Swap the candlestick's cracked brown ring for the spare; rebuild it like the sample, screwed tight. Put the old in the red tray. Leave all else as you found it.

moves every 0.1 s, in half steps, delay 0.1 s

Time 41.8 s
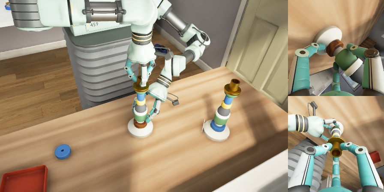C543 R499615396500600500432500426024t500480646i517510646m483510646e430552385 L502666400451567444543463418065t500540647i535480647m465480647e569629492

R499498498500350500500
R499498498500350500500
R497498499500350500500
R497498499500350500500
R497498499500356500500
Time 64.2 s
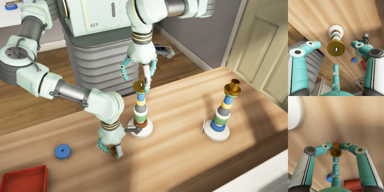C543 R475672362500600500455500411025t500480647i517510646m482510646e410588377 L499616396500600500532500405087t500552647i544474646m456475647e550564444

R499514503 L498546504t500495500i490506500m510506500
L498528504t500490500i490506500m511506500
L499514503t500488500i490506500m511506500
R499500503 Lt500488500i490506500m511506500
Lt500487500i494503500m505503500
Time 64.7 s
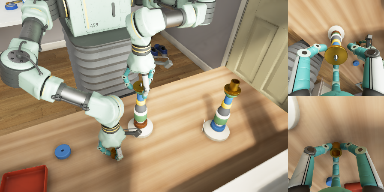C543 R475676362501600500455500411025t500480647i517510646m482510646e411590377 L499624396500600500532500405052t500538647i528484647m473484647e550570444

Lt500488500i500501500
Lt500499499i496503498m505503498
Rt500506498i493495497m507496497 L499496503t500498497i490506496m510506495
R499498503500502500500t500502499i498498499m502499499 L501488504
Rt500499500i501500500m499500500 L499476503t500496498i490505496m510505496
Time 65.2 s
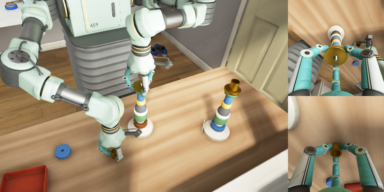C543 R475676362501600500455500411025t500480647i517510647m482510646e411590377 L499625396500600500532500405043t500532646i526486646m476487646e550570444

R499498503t500498500i502501500m498501500 L501454502t500495499i490504497
R499498503500502500500t500497500i503502500m497501500 L501436502
Rt500496500i503502500m496502500 L501418502
R499492503t500488500i510506500m490506500 L504408507
R499474503t500481500i516509500m484510500 L526414521i490504496
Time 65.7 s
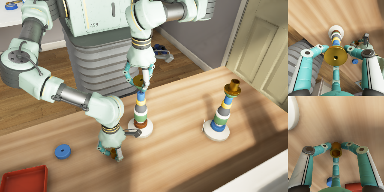C543 R475676362501600500454501411032t500476647i521512647m479512646e411590377 L499617396500600500532500405042t500531646i525486646m476487646e550565444

R499448503t500476500i521512500m479513500 L553428537
R501414504500502500500i517509500 L584456554
R503388508500508500500m491505500 L602484567m510503497
R508374512500520500500 L609520569
R509372518501532502500 L601552565
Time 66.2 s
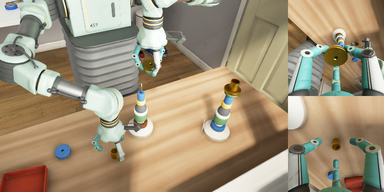C543 R475666362501600500453501412085t500450647i543525647m456525647e409583377 L509605403500600500532500405042t500531646i525486646m476487646e558557453

R511380519501542502500 L582586554
R511390519501546502500 L565608543e558586550
R512398521500548500500 L552622535e543590539
R512402521500548500500 L544628531
R512402521500548500500 L542630530
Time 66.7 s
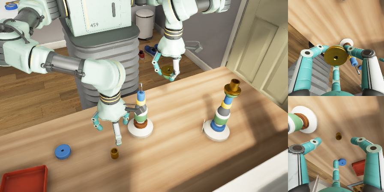C543 R477643365500600500432501427087t500449647i545525647m456525647e408570377 L525621413500600500532500405042t500531646i525486646m476487646e571568465

R510402522500548500500 L540630528
R510402522500548500500 L537630526
R512406521500548500500 L533632524
R514412524500548500500 L524634518
R516418528500548500500 L516632513
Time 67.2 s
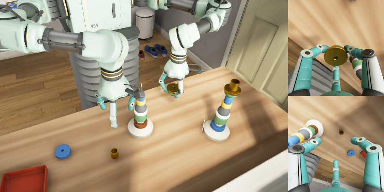C543 R480625369501600500412501453087t500449647i545525647m456525647e409560379 L533647418500600500532500405042t500531646i525486646m476487646e577585473

R522430536501548502500 L508616509
R527444544501548502500 L503592505
R534458554500548500500 L501558502
R539472563500548500500
R544486569500546500500e549504506
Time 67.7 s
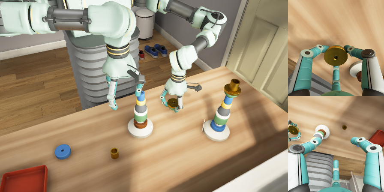C543 R484612375500600500401500483087t500449647i545525647m456525647e414553381 L536669419500600500532500405042t500531646i525486646m476487646e576598475

R548496576500548500500e557512506
R549502578500548500500e559518506
R551506577500546500500
R544504567500540500500
R535504556502532499500 Li489503497m511503497
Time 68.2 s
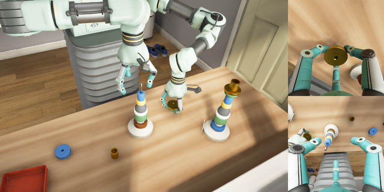C543 R494611389500600500401500515087t500449647i545525647m456525647e424554383 L536671419500600500532500405042t500531646i525486646m476487646e576598475

R522502536502522499500
R509500521
hold
Lm511504496
L497496502
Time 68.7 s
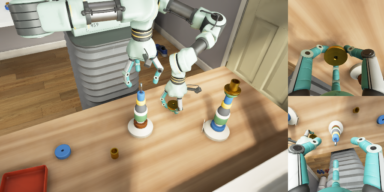C543 R499612396500600500405500530087t500449647i545525647m456525647e429555384 L536671419500600500532500405042t500531646i525485646m476486647e576598475

hold
hold
hold
hold
R496498501 L496494501
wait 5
R497512502497500499500t500508500i493496500m507496500 L498508501
R497530502t500512500i490494500m510494500 L498520501
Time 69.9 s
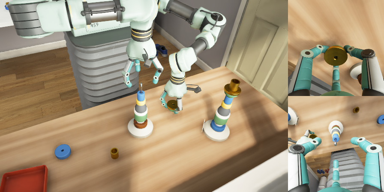C543 R499612396500600501405500530087t500449647i545525647m456525647e429555384 L535670419500600500532500405042t500531646i525485646m476486647e576598475

R497554502t500512500i490494500m510494500 L498528501
R498570501t500513500i489494500m511494500 L498524501
R498578501t500513500i489494500m511494500 L497520499
R498578501t500514500i489494500m511494500 L498514501
R498566504t500514500i489494500m511494500 L498508501
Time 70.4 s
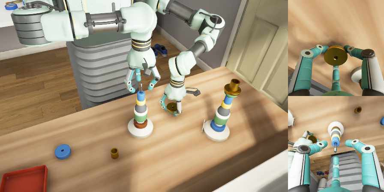C543 R499622396500600499405500530051t500468647i530517647m470517647e430562383 L536675419500600500532500405042t500531646i525486646m476486647e575601475

R497550502t500512500i489494500m511494500
R497530502t500507499i490494499m510494499
Rt500501499i494497500m505497500 L497498502
Rt500505498i498499499m502499499
Rt500508497i494496497m506497497
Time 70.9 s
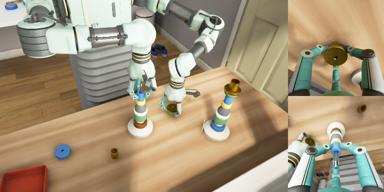C543 R499631396500600499405501530024t500481648i518510648m483510647e430568382 L536676419500600500532500405042t500531646i525486646m477486646e575602475

Rt500512495i490494494m510494494
Rt500511496
Rt500510496i490494495 Lt500497499i492503497m508502497
R497488502 L497500502500498500500t500499499i497501499m503501499
R497476502 Lt500501500i501499500m499500500
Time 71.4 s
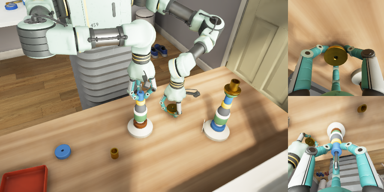C543 R499632396500600499405501530022t500482647i517510647m483510646e430568382 L536676419500600500532500405042t500532646i525486646m477486646e575602475

R497454502 Lt500502500i502499500m498499500
R497436502 L498498501500498500500t500503500i502498500m497498500
R497418502 Lt500504500i503498500m496498500
R497408502 Lt500511500i511494500m488493500
R497402502 Lt500519500i517490500m481489500
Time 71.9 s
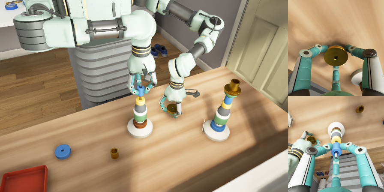C543 R499624396500600499405501530022t500482647i517510647m483510646e430563382 L535677419500600500533500406050t500535646i528484646m473484646e575602475

R491400501 Lt500518500i518490500m481489500
R468410492500506500500 Lt500510500i512493500
R439426481500512500500 L497492499m494497500
R406454467500518500500 L497472499
R383482458500524500500 L496444501t500501500
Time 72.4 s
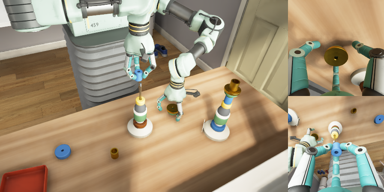C543 R494605395500600499406501533022t500482647i517510647m483510646e422550384 L536676419500600500534500406094t500555646i548473647m452472647e575602475

R376520455500528500500e383530472 L494408499500502500500
R380552457501530502500 L492380498
R397586465501530502500i490492495 L487360494
R416606472501530502500 L479352490
R431622476500528500500 L474350486
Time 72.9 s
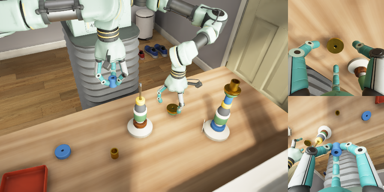C543 R474610387500600500412501548022t500482647i517510647m483510646e404555379 L535660418500600500533500406095t500556646i548472647m452472647e577592475

R438628479500528500500 L468350485
R441630479500528500500 L466350482
R442630481500528500500 L465352483
R445632482500528500500 L460354479
R451634484499528498500 L449362474
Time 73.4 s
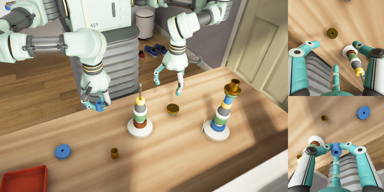C543 R462635382500600500423500564022t500482647i517510647m483510646e392572377 L529632415500600500533500406095t500556646i548472647m452472647e574575469

R462636489497528499500 L427388460
R471636493498526501500i490493495m509493496 L404420446
R483620497500524500500 L386458434
R492598498500520500500 L380484428e400496401
R496562501 L390500436
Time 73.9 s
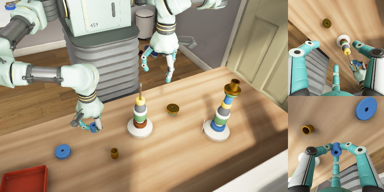C543 R455661379500600500436500577022t500482647i517510647m483510646e385589378 L515612406500600500533500406095t500556646i548472647m452472647e563561457

L411504449
L441504469
hold
hold
R502496503
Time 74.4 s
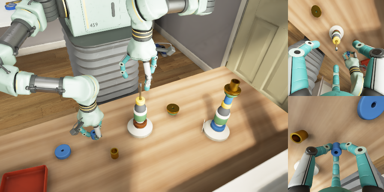C543 R454670379500600500440500580022t500482647i517510647m483510647e385594379 L499612396500600500533500405095t500556646i548472647m452472647e550562444

hold
hold
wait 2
R502496503 L503498505
R505496504
hold
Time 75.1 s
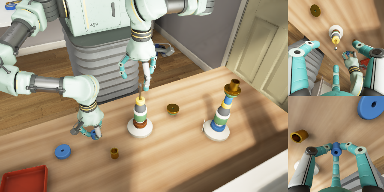C543 R454669379500600500440500580022t500482647i517510647m483510647e386594379 L499612396500600500533500406095t500556646i548472647m452472647e549562444

hold
hold
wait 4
R499510503m509492495 L501520504t500491500i493504500m507504500
R499520503 L501544504499500498500t500488500i490506500m510506500
R499526503 L501572504t500489500i490506500m510506500
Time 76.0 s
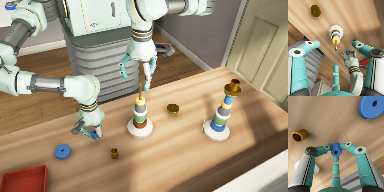C543 R455669379500600500440500580022t500482647i517510647m483510647e386594379 L499613396500600500533500406092t500554646i547473647m453473647e550562444

R501524502 L499590503t500489500i490506500m510506500
R501518502 L499598503t500489500i490506500m511506500
R501514502 L501600504t500488500i489506500m511506500
R501508502 L501588504t500488500i489506500m511506500
L501570504t500488500i489506500m511506500
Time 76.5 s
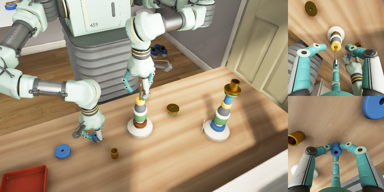C543 R455674379500600500440500580022t500482647i517510647m483510647e386597379 L499629396501600500533500406054t500534646i531482647m470483647e551573444

L501544504
Lt500496499i494503498m506504498
L499508503t500494498i491505496m510506496
Lt500495498i494504497m507504497
Li495503498
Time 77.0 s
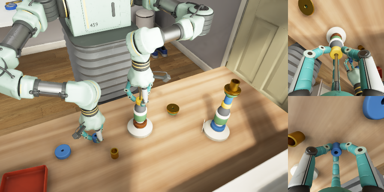C543 R455675379500600500440500580022t500482647i517510647m483510646e387598379 L499639396501600500533500405031t500524646i520488646m479488647e551580444

Lt500494498i494504498m507504497
Rt500507497i493494496m507495496 L501498502t500493497i492504497m509505496
R499498503500502500500t500502499i498498499m503498499 L501488502i492505497
Rt500499500i501500500m499500500 L499476503
Rt500498500i502501500m498501500 L499452503t500494498i494504497m507505497
Rt500497500i503502500m497501500 L499428503t500496499i495503498m505504498
Rt500496500i503502500m496502500 L501410504
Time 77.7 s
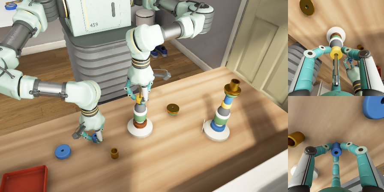C543 R454675379500600500441500581027t500480647i519511647m481511647e386598379 L499633396501600500533499406031t500523646i520489646m480488646e551576443

R499494503t500488500i509505500m490506500 L501400504t500495498
R499478503t500481499i516509500m484509500 L501396504e491438501
R502454503t500476499i521512500m479512500 L501396504
R506424506t500475500i523513500m477513500 L512398511
R511400509499498496500t500481500i517510500m483510500 L527406523
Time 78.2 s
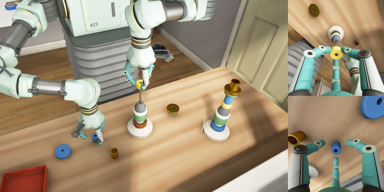C543 R455670379500600500441500581080t500452647i541524647m459524647e386595379 L499614397501600500533499405031t500523646i520489646m480488647e550563444

R522392522501498490500 L559428542
R534392533502498482500 L588456564
R546402544503500476500 L611490577
R555410550504500473500 L619520582
R560420554504500471500 L614550578
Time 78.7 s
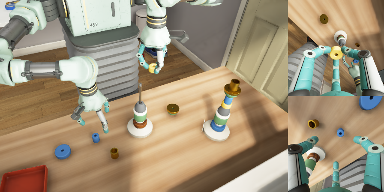C543 R460652384510600501441505580102t500441647i551530647m449529647e385588378 L512606406501600499533499406031t500523646i520489646m480488647e559557454

R564428553503500469500 L605576574
R574446549504500466500 L596594568
R584468543504500466500 L590604563
R583492531504500471500 L586610560
R573506519503500476500 L586612560
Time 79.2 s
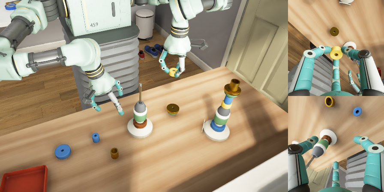C543 R476641394532595503443516581102t500441647i551530647m449529647e389590377 L534624420500600500533499405031t500523646i520489646m480488647e578570475

R550510510 L586612560
L583612560
L579616558
L573620552
L558628543500502500500
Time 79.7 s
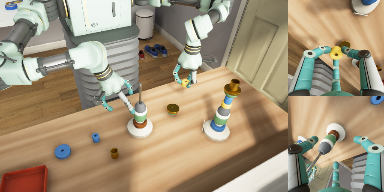C543 R483643395538592504445519581102t500441647i551530647m449529647e392593378 L550647431500600500533500405031t500523646i520489646m480488647e585583492

L543632532
L525622519
L512602511
L503566505
hold
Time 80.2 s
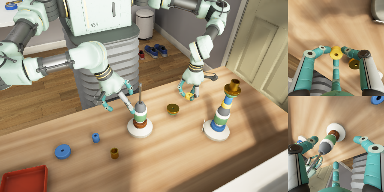C543 R483643395538592504445519581102t500441647i551530647m449529647e392593378 L556668435500600500532500405031t500523646i520489646m480488647e585592497

hold
L498500501
L498498501i496504498
hold
hold
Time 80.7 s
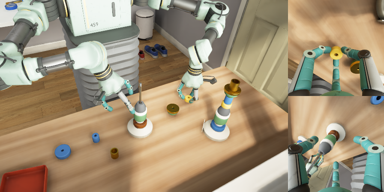C543 R483643395538592504445519581102t500441647i551530647m449529647e392593378 L556671435500600500532500405031t500523646i520489646m480488647e585595497

hold
R497498502 L497496499
R496498501 L496496498
hold
hold
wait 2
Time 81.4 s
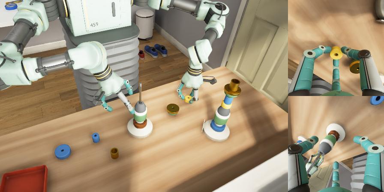C543 R483643395538592504445519581102t500441647i551530647m449529647e392593378 L556671435500600500532500405031t500523646i520489646m480488646e585595497

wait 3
R512506504t500511500i494496500m507496500 L497510502
R528516506t500514500i491495500m510495500 L497520502
R547528509i491495500m510495500 L498526501t500494498i496502499m505505498
R557534510499500498500i490494500m510494500 L499524503
R554532509t500508500i490494500m510494500 L499520503
R544526509t500511500i490494500m510494500 L498516501
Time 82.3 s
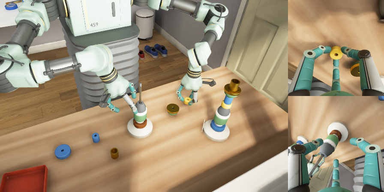C543 R488646395538592504445519581077t500455647i541524647m460523647e397596378 L556675435500600500532500405031t500523646i520488646m479489647e584597497

R526516507t500512500i489494500m511494500
Rt500502499i497498499m503498499
Rt500505499i493496498m507496498
Rt500508498i490494497m510494497
hold
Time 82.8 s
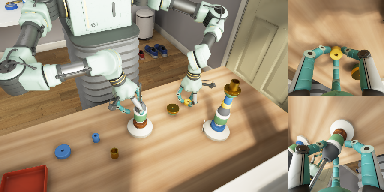C543 R494650396539592504445520581052t500465646i529517646m471517646e403599378 L556677435500600500532500405031t500523646i520488646m479489647e584598497

Rt500509498i493496498m509494497
R497496502 Lt500496499i497503499m504504498
R498488501m507493497 L498500501500498500500t500499500i499501500m502501500
R499476503 Lt500501500i501500500m499500500
R499456503 Lt500502500i502499500m498499500
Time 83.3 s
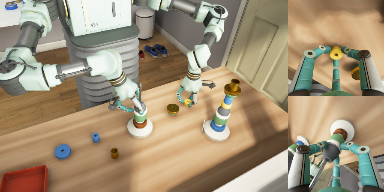C543 R495650396539592504445520581041t500467647i519511644m475517646e403599378 L556677435500600500532500405031t500523646i521488647m479488647e584598496

R499436503m506491498 L498498501500498500500t500503500i503498500m497498500
R499422503499500506500 Lt500504500i504498500m496498500
R499418503498500511500 L497492502t500512500i510494500m490494500
R501424502497500524500 L497472502t500519500i516490500m484490500
R502432503497500536500 L497448502t500524500i521487500m479487500
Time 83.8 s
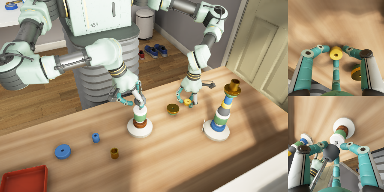C543 R495639396537593504444519581041t500467646i519511644m475517646e405591377 L556677435500600500533500406044t500530647i526485647m474485647e584598497

R504436502497500545500 L492414498500502500500t500526500i523486500m477486500
R505438504496500548500m506490497 L482392495498502501500t500519500i518490500m483490500
R505434504496500544500 L458390484493502504500m490494499
R502430503496500537500 L433402475489502509500i504498499m496498499
R499420503497500524500 L410422466486500512500
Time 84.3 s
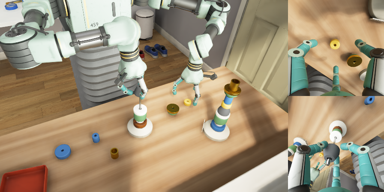C543 R495627396511599501441505581041t500467646i519511644m475517646e421572378 L554662434499600499533499405109t500563647i554469647m446469647e585591497

R496410501 L398436460486500514500
R486406490 L392444457486500514500
R471410474 L392448457484500516500
R446432447 L391452455484500516500
R423460424 L391456455483500514500
